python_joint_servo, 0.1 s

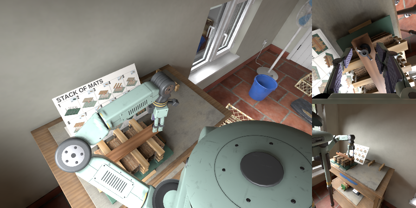R joints -4 115 63 118 55 99 22, 380 -319 187, 0 0 -100, -58 82 0, 53. Torso joints 619. Base. Camera 294 171 891, 13 -64 -76, -94 -31 11
arm.servo_j([-0.075, 2.007, 1.101, 2.064, 0.961, 1.732, 0.380])
arm.gripper.move(0.053)
torso.move(0.619)
base.move(0.000, 0.000, 0.000)

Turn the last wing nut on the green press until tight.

arm.servo_j([-0.082, 2.020, 1.106, 2.064, 0.954, 1.721, -0.133])
